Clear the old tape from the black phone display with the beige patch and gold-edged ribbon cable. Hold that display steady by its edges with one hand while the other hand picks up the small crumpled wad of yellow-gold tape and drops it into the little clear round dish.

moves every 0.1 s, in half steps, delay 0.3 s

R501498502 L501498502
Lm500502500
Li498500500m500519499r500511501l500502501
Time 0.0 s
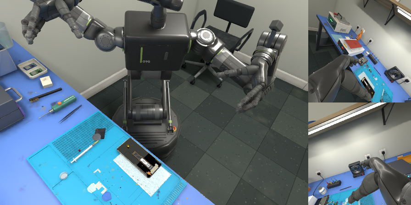C547 R437569371529552419410487459096t515488623i521606624m504606625r487607622l472604602e387572466 L559594354410537477469483594096t515512623i521394624m504394625r487393622l472396602e624642414

Li496500500m500544485r500542494l502524507
Li495500500m502554462r502563467l506554496
R499498503 Lm502540457r503550448l507560468
Li498500500m502517470l505537455
L499498503l501510466
Lm500501494l500500486
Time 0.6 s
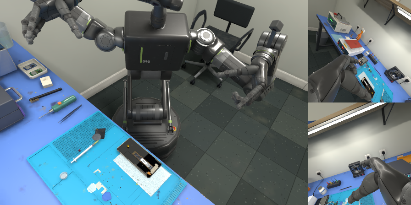C547 R437569371529552419410487459096t515488623i521606624m504606625r487607622l472604602e387572466 L559594354410537477469483594073t515512623i516396624m505452590r489458590l477451597e624642414

Lm500500495r500499495l500499494
Rm500498500
Ri498500500m500481499r500489501l500498501 Lr500500498
Ri496500500m500456485r500458494l502476507 Lr500500499
Ri495500500m502445462r502437467l506446496
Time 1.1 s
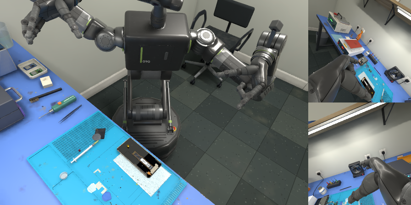C547 R437569371529552419410487459096t515488623i521606624m504606625r487607622l472604602e387572466 L559594354410537477469483594072t515512623i515394624m506457574r490460567l478461560e624642414

Rm502460457r503451448l507440468
Ri498500500m502484470l505463455
Rm501496488l501490466
Rm500499494l500500486
Ri500499500m500500495r500500495l500501494
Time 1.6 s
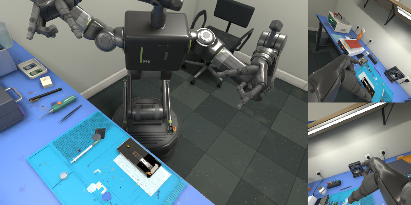C547 R437569371529552419410487459071t515488623i516604624m506544581r490540574l479538576e387572466 L559594354410537477469483594072t515512623i515394624m506457574r490460566l479461560e624642414

R504504500501496502500t500506501i500494501 L496502500499502498500t500494502i500505502
R509516496503492503500t500511501i500489501 L489508496498508496500t500489502i500511502
R517532490506486504500t500512501i500486498 L480516489496514495500t500495501i500505501l500500499
R526544484507480506500t500511499i500486492 L469524483494520492500t500485502i500515502m500500498r500500498l500500498
R529554481508476508500t500511493i500486484 L463530481493524490500t500498500i500502500m500500501r500499500l501500500
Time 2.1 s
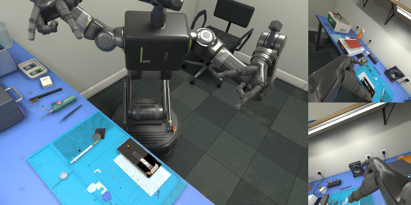C547 R438571371530553421411486457062t515494624i515598625m506544574r490540566l479539560e386573465 L558595354410538479471484594063t515507625i515400626m506457574r490460566l479461560e624642414

R530558480510472507500t500513485i500489486 L461530480493526490500t500495501i500505501m501500500
R532560479510472509500t500510484i501490491 L460532478492526488500t500487500i500513500m500500498r500499498l500500498
R534560478510472509500t501509489i502490497 L458532479492526488500t500504499i500497499m500499500r500501500l500500501
R537560479510472509500t501511495i501494499 L458534479492526488500t500496500i500504500m500500499r500500499l500500499
R534560478510472507500t501510498i500495500 L458534479492526488500t500509498i500490498m500500502r500500502l500500501
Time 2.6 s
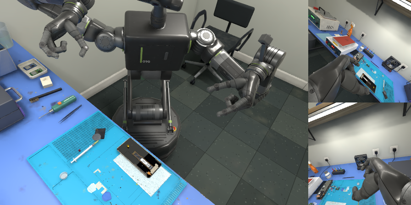C547 R446586365543561434424485437031t516514611i516576608m506544574r490540566l479539560e383577459 L549604349411545496491491599046t515495626i515413627m507457573r490459565l479461559e618646409

R534560478510472507500t501505500i499500500 L458532479492526488500i500494499
R534560478510472509500t500500499i501496499m500500499r500500499l500500499 L458532479493526490500l500500501
R534560478510472509500t499496500i500497500m500500501r500501500 L461532480493526490500
R536558477510472509500t500502500m500500501 L461534480492524488500
R536558477510474507500l501500500 L458534479492524488500
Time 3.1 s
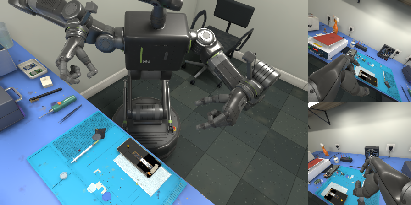C547 R456603360553571453444487418017t517525606i517568607m506544574r490540566l478539560e382579451 L537614343418555514516497599054t515500624i515406626m506457574r490460566l479461559e609648403

R535558480508476508500t501504500 L458534479492526488500
R535558480507478506500i500497499m500500499 L458534479493524490500
R535558480507482506500t500506498i501492497m500500497r500500497l500500498 L454536479493522490500
R535558480506484504500t500501500i500499500m500500499r500499500l500500501 L451538478493522490500
R537558479506482504500i499503501m500500501l500500501 L450540476494520492500
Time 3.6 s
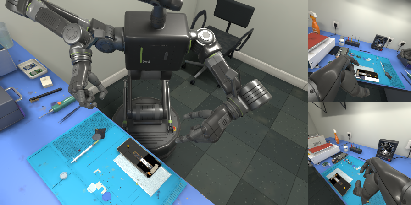C547 R465620354557578472465492407013t517527606i517566607m506544574r490541566l479539559e386577440 L526624338429565529538500592055t515501624i515406626m506456574r490459566l479461560e599647396

R534558478504482505500i499504502 L450540476494520492500
R535556480505484507500 L450540476494520492500
R535556480507484506500 L449540479494520492500
R535556480506484504500 L454540479494518492500
R530548484503486503500 L460532483494514492500
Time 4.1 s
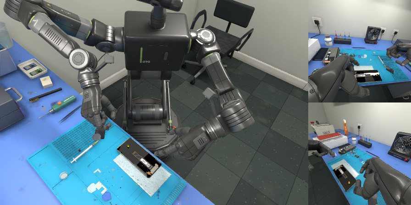C547 R474635349556581485480496402011t517528606i517565608m506543574r490540566l479539560e391575429 L515634332441571538555501584055t515501624i515405626m506456574r490459566l479461560e589645392

R521532488503490503500 L470524487497510493500
R513516494 L484512494497506497500
hold
L503498501500500500500
hold
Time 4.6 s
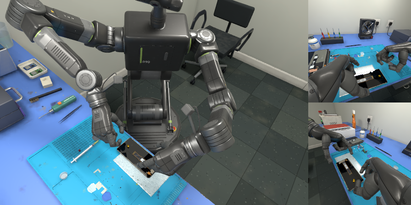C547 R481648345554584496492500400012t517528606i517565608m506543574r490540566l479539560e399575416 L504644327452576543566499575055t515501624i515405626m506456574r490459566l479461560e576641387

hold
hold
L502498504
hold
R503496503
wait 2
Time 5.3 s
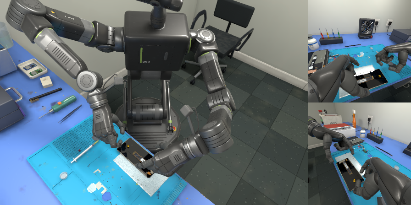C547 R481648345554584496492500400012t517528606i517565608m506543574r490540566l479539560e399576415 L504644327452576543566500575055t515501624i515405626m506456574r490459566l479461560e575640387

L501500502
L500516504
L500534504
L500544504
L500540504
R502496504 L501532506
L502522504
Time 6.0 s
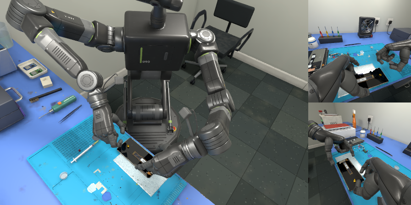C547 R481648345554584496492500400012t517528606i517565608m506543574r490540566l479539560e400576415 L504649327452577543566500575055t515501624i515405626m506456574r490459566l479461560e575644388

L501518502
L501516502
L502510504
hold
Li499500500
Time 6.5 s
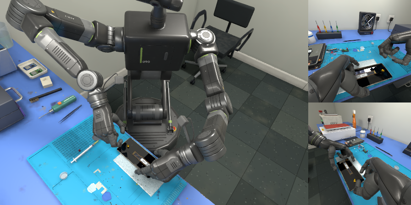C547 R481648345554584496492500400012t517528606i517565608m506543574r490540566l479539560e399575415 L503657328452576543566500575055t515501624i515405626m506456574r490459566l479461560e576648390

L501500502
hold
L501498502
L501496502t500496500i499503500
Lt500493500i500508500
Li500511500
Lt500494500i500505500
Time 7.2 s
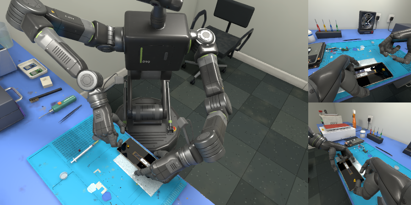C547 R481648345554584496492500400012t517528606i517565608m506543574r490540566l479539560e400575415 L503658328452576543566500575054t515500624i515406626m506456574r490459566l479461560e576649390

Lt500494500i500505500
Lt500496500i500503500r500500499
Lt500492500i500509500m500500497r500500497l500500498
Lt500491500l501500497
Li500509500m500500497r500500497
Lm500500497r500500497l501499497
Lt499492500i500509500m500500497
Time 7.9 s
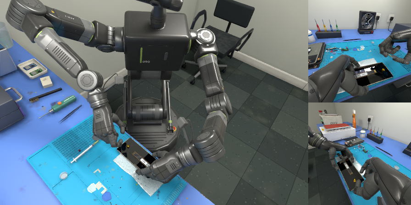C547 R481648345554584496492500400012t517528606i517565608m506543574r490540566l479539560e400575415 L503658328452576543566500575044t516494624i515413625m506456573r490459564l479461558e576649390

Lt499493500i500509500m500500497r500500497l500500498
Lt499492500m500500497r500500497l500500498
R503502501
R513516501 Li500508500m500500497r499499498l500499498
R523530498
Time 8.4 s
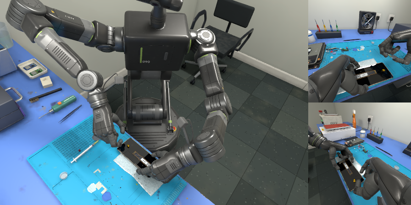C547 R481648345554584496492500400012t517528606i517565608m506543574r490540566l479539560e400575415 L503657328452576543566500575040t517491624i515415625m506456568r491460560l479460554e576648390

R525536498
R522532499
R513524501
R507516501
R505514502
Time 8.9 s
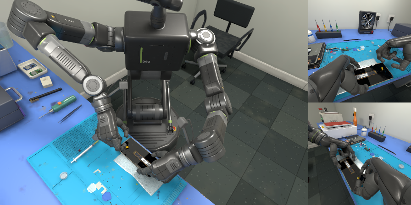C547 R486655344554584496492501400012t517528606i517565608m506543574r490540566l479539560e401581408 L503657327452576543566500575040t517491624i515416625m506456565r490459558l479459552e575648390

R505514502
R503508501 Lm500499501r500499500
Lt499493500
Ll500500501
Rt500503500i500497500
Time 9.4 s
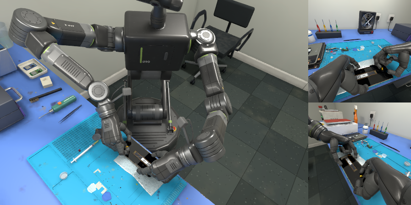C547 R487660344554584496492500400012t517528606i517565608m506543574r490540566l479539560e401585405 L503657328452576543566500575039t517491624i515416625m506456565r490459558l479459552e575648390

Rt500505500i500495500
Ri500495500
Ri501495500
Rt500502500i501495500
Rt500502500i501494500
Rt500502500i500494500
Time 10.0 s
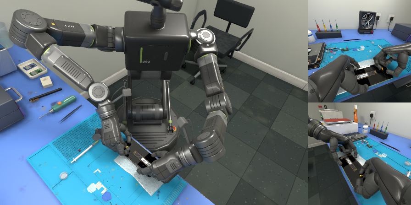C547 R487660344554584496492500400005t517532606i518561608m506543574r490540566l479539560e401585405 L503657328452576543566500575040t517491625i515416625m506455566r490458558l478459553e575648390

Rt500503500i500494499
Rt501503500i501495499
Rt500503500i501495499
Rt500503500i501496499
R501490502t500504500
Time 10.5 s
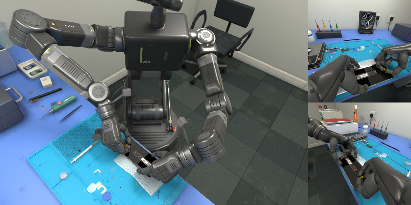C547 R487660344554584496492500400000t517536606i519552608m506543574r490540566l479539560e401585405 L503657328452576543566500575040t517491625i515416625m506455566r490458558l478459553e575648390

R501482502t500505500
R498476501t500505499
R495476498t500506499
R491472495t500506499
R489472496t501502498i500500499
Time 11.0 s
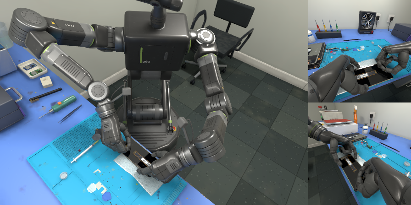C547 R487658344554584496492500400000t517539608i520550608m506543574r490540566l479539560e401582407 L503657328452576543566500575040t517491625i515416625m506455566r490458558l478459553e575648390

R492482497t501502498r500500499
R498492501i500498498m500500499l500500499
R501498502t501504498i500497498m500500497r500501498l500500498
Rr500500497l500500497
Rt501503498m500500497 Li500505500
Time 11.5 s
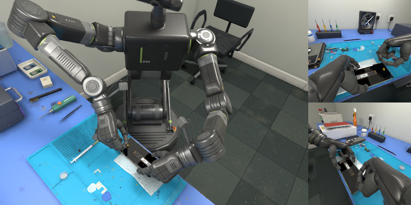C547 R484652343554584496492500400000t517540607i520552608m506544574r490540566l479539560e402578410 L503657328452576543566500575039t517490625i515417626m506455566r490458558l478459553e575648390

Rm500500497r500500497l500501498 Lt498494500r500500501
R501496502499500503500t500501499i500499499m500500498r500501499e501502497 L502498504t498495500i500504500m500501501
R502494504499500507500t500495500i499506500m500500501r500500501l500500501e505496498 L502494504t498501500i500498500m500501504r500502503l500500502
R502492505502500514500t500489500i499513500m500500502r499500503e515486495 L502492504498500501500t498508500i500492500m500500506r500501505l501502505
R505490507503500521500t500489500i498514500m500501503r500500504l500500502e523482492 L504494505495500504500t499511500i500490500m500500506
R507488506502500525500t500491501i499509500m500500502r500500502l500500502e526484489 L505496507t499511500i500492500m500500505r500499503l501501504
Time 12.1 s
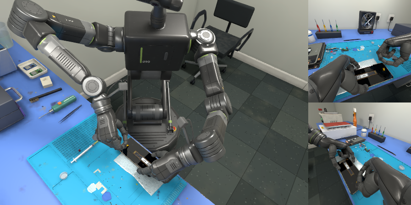C547 R484652343553584495492500400000t517540607i519552608m506544569r490540562l478540556e402578410 L503657328452576543566499575039t516490625i515416626m506456566r490458559l478459553e576648389

R505488507501498528500t500496500m500500502r500500502e527486488 L502498505t500505500r500500502l500500502
R505486507501498528500m500499502e527488486 L500498504498500501500t500501500
R505488507501500526500t500500499e523494483 L500502504r500501501
R505490507501500522500i500499500m500500501l501499501e519500483 L501504502r500501501
R504494505502500514500e514502487 L501506502
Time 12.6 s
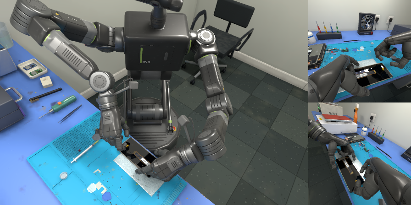C547 R484650344535594497492500400013t517528607i517566608m506544573r490540566l478540559e408574408 L504657328451576542566502575056t515502625i515406626m506456574r490459565l479461559e577650390

R501494502501500508500
R501496502
hold
hold
L501500502t500496500i500505500
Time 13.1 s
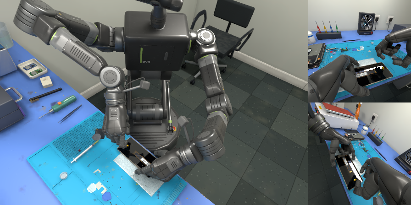C547 R484649345521598499492500400012t517528606i517566608m506543574r490540567l479539560e411573406 L503658328451577541566503575055t515501625i515406626m506456574r490460566l479461559e577651391

Lt500491500i500509500
Lt500498500i500502500
Lt500495500i500506500m500500497r500500497l500500498
Lt500494500i500507500l501500497
Lm500500497r500500497
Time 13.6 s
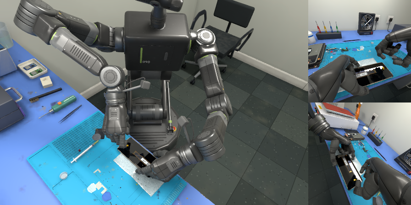C547 R484649345521598499492500400012t517528606i517566608m506543574r490540567l479539560e411573406 L503658328451577541566503575049t515497625i515410626m506456574r490460566l479461559e577651391

Lt500493500i500507500m500500497r500500497l501499497
Lt500493500m500500497r500500497
Li500507500m500500497r500500497l500500498
Lt500492500m500500497r500499498l500500498
Li500507500m500500497r500499498l500499498
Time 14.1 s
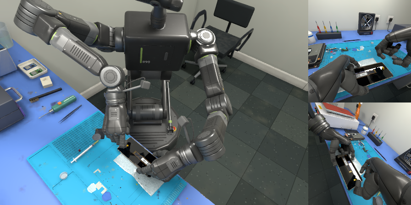C547 R484649345521598499492500400012t517528606i517566608m506543574r490540567l479539560e411573406 L503658328451577541566503575046t516495625i516413625m506456569r490460561l479460555e577651391

hold
Lm500499498r500499499
R503508501e497516488
R504526500e494534476
R504538500e494544472 Lr499499499
R504534500e493544475
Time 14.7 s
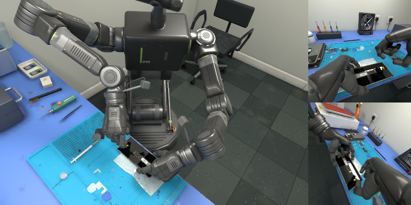C547 R485649345521598498492500400012t517528606i517566608m506543574r490540567l479539560e410574405 L503658328451577541566503575046t516495625i516413625m506455565r490459558l479459553e577651391

R504526500e493540479
R503518503e495532485
R502516504e494530487
R503512501e495526489
R501510502e500518491
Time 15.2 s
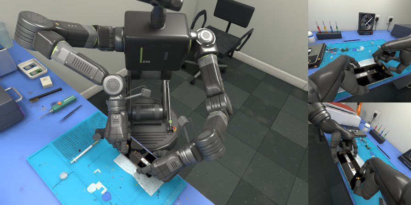C547 R485658344521598499492500400012t517528606i517566608m506543574r490540567l479539560e408584399 L503658328451577541566503575046t516495625i516413625m506455564r490458558l479459553e577651391

hold
hold
R501498502
Rt500505500i500495500
hold
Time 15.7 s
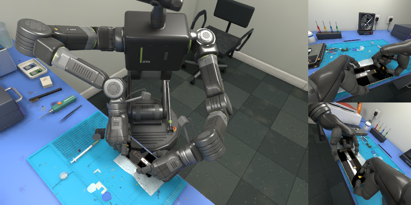C547 R486660344521598499492500400012t517528606i517566608m506543574r490540567l479539560e407588398 L503658328451577541566503575046t516495625i516413625m506455564r490458558l479459553e577651391

Ri501495500
Ri501495500
Rt500501500i500495500
Rt500502500i500495500
Rt500503500i500495500
Rt500504500i501495499
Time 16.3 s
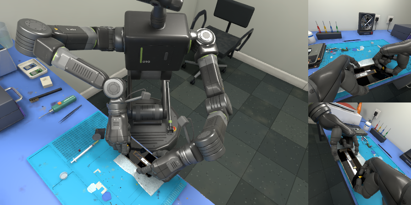C547 R486660344521598499492500400003t517533606i518558608m506543574r490540567l479539560e407588398 L503658328451577541566503575046t516495625i516413625m506455564r490458558l479459553e577651391

Ri501495499
Rt500503500i501495499
Rt500503500i500496499
Rt500504500i500497499
Rt500505500
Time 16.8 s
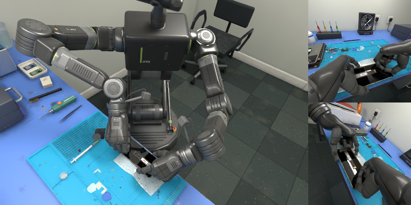C547 R486660344521598499492500400000t517537607i520551608m506543574r490540567l479539560e407588398 L503658328451577541566503575046t516495625i516413625m506455564r490458558l479459553e577651391

Rt500505500
Rt501502498r500500499
Rt501503497i501496497m500500497r500500497l500501498
R501496502l500500497
R501486502m500500497r500500497
R500478500m500500497r500500497l500500498
R495474498r500501498
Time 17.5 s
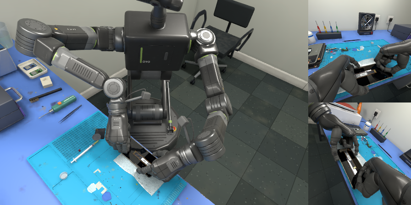C547 R486660344521598499492500400000t517539607i519550608m507544572r490540565l479539559e407588398 L503658328451577541566503575046t516495625i516413625m506455564r490458558l479459553e577651391

R492474497m500500498r500501498l500501498
R489472494
R489478496
R493488499
hold
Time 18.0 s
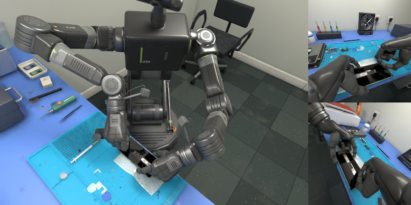C547 R484655344521598499492500400000t517539607i520550608m507544569r490541561l478540555e406585401 L503658328451577541566503575046t516495625i516413625m506455564r490458558l479459553e577651391

hold
hold
R496492500498502495500
R488486497496506486500
R477482493497510477500m500500499r500501499
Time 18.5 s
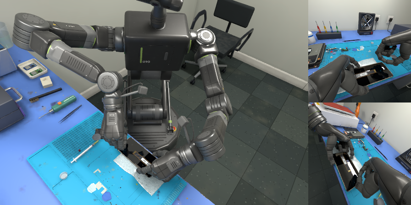C547 R483653343521598499492500400000t517539607i520550608m507544568r490541561l478540555e405585402 L503658328451577541566503575046t516495625i516413625m506455564r490458558l479459553e577651391

R472478491496512471500
R469476490494512468500
R469476490494514468500e450540535
R467478489494514468500m500500499l500501499
R464480488493514468500t500504498
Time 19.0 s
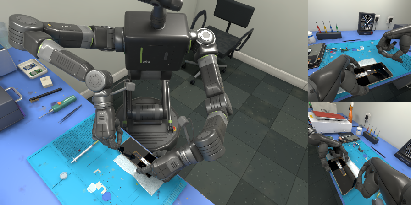C547 R477648340541591492484499401000t518539607i520550608m507544568r490542560l478540555e395590409 L503658328451577541566503575046t516495625i516413625m506455564r490458558l479459553e577651391

R460482485494516472500i501496498r500500499
R457484482495520478500
R453488477496528486500
R448492477498534495500
R443494475499536498500m500501499l501500499
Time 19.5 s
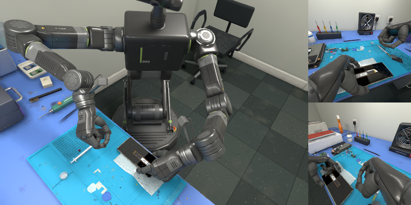C547 R468643336561576480469500405000t517539607i520550607m507544567r490542559l478541554e384600418 L503658328451577541566503575046t516495625i516413625m506455564r490458558l479459553e577650391

R440496474500536500500t501505498r500500499e496508502
R443500475500534500500
R448506477500532500500i500496498m500500499
R452510475502528504500r499501499
R454514475505522507500
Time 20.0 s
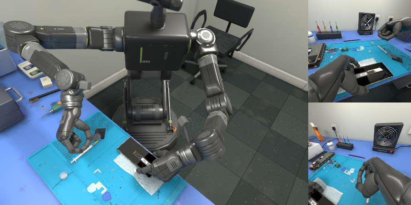C547 R452642328554574461441501420000t517539607i520549607m507545566r490542558l479541553e383602420 L503658328451577541566503575046t516495625i516413625m506455564r490458558l479459553e577650391

R454520475509518509500l500500499
R455526478509518511500m500500499
R463524481509516509500t501505497
R472518486507512506500
R486510493503508503500
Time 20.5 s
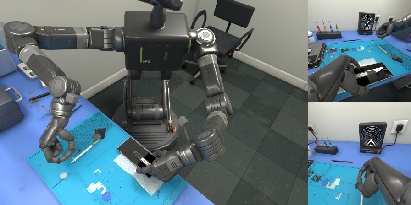C547 R439647321542579455426501432000t517539607i520549608m507545565r490542558l479541552e384601418 L503658328451577541566503575046t516495625i516413625m506455564r490458558l479459553e577650391

R496502500
hold
hold
hold
R512508492e508508483
R521518482
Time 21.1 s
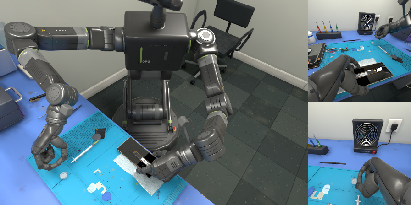C547 R434651319536582455421500438000t517539607i520549607m507545564r490542558l478541552e386600416 L503658328451577541566503575046t516495625i516413625m506455564r490458558l479459553e577650391

R521522482
R516518486
R508518494
R505514498
R502508499t501502498i500500498m500500502r500499501l500500501
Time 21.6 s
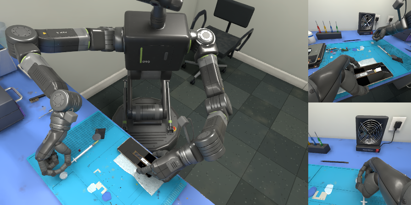C547 R438656315536582455421501438000t517539607i520549607m507545564r490542558l478541552e389601411 L503658328451577541566503575046t516495625i516413625m506455564r490458558l479459553e577650391

Rt501497500i499507500m500500506r501498503l500499503
Rt500494500i498511501m500498506r500498507l501498507
Rt500494500i498510501m499499507
Ri499506500m499500505r500500504
Ri500502500m500500502r500500502
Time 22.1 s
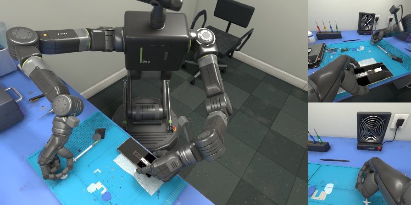C547 R438658314536582455421500438000t518537607i519556607m507544569r490540561l478539556e390602410 L503658328451577541566503575046t516495625i516413625m506455564r490458558l479459553e577650391

Rm500500501
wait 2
R501488502t500494501i499505500 Lt499494500i500506500m500500501
R502478504t499489500i498511500 Lt499499500i499500500m500501504r500501502l500500502
R500474504t499489501i498512500 Lt499506500i499493500m500502508r500501506l501501506
R500472504t499492501 Lt499507500i499491500m500501508r500501505
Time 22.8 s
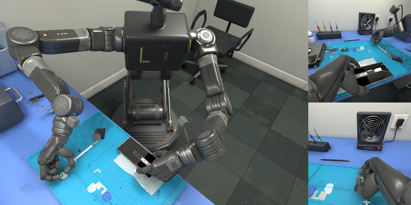C547 R438658314536582455421500438005t517533606i518562608m506543574r490540566l479539559e389602410 L503658328451577541566503575046t516495625i516413625m506455564r490458558l479459553e577650391

R498472505t500496500 Lt499507500i500491500l500501504
R497472508t500498499 L503496501t500503500r500500502
R496464511 L503482501i500495499r500500502
R492456512 L503464503r500500502l501500501
R490444517e490494517 L509448505i499499500
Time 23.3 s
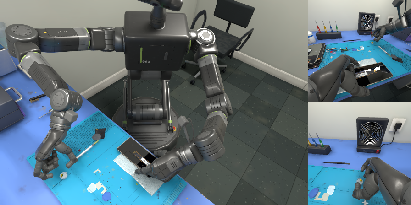C547 R437651315536582455421500438024t517520607i516574608m506543574r490540566l479539559e389599412 L503658328451577541566503575057t515503625i515404626m506457574r490459563l479461558e577650391

R489438520 L517442503i500502500r500500501
R489438520 L528428503
R490444517 L532418503i500502500
R493456514 L529428502
R495472509 L521450502
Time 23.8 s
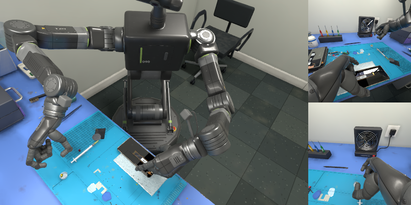C547 R434639319536582455421500438025t517519606i516574608m506543574r490540566l479539559e386597418 L506647328451577541566503575059t515503625i515403625m506457574r490459566l479461560e578644389

R497486503 L512474501
hold
hold
R502496504
hold
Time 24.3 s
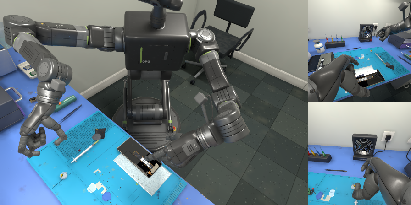C547 R433631321536582455421500438025t517519606i516574608m506543574r490540566l479539559e385595420 L511634328451577541566502575058t515503625i515403625m506457574r490459566l479461560e580637387

hold
L502496504
L502496505
hold
hold
hold
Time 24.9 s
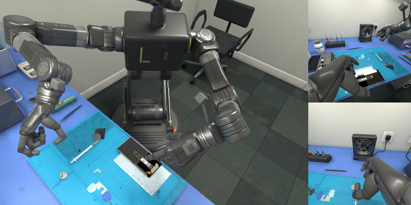C547 R433631321536582455421500438025t517519606i516574608m506543574r490540566l479539559e385595420 L511634329451577541566503575058t515503625i515403625m506457574r490459566l479461560e580638387

hold
hold
hold
hold
hold
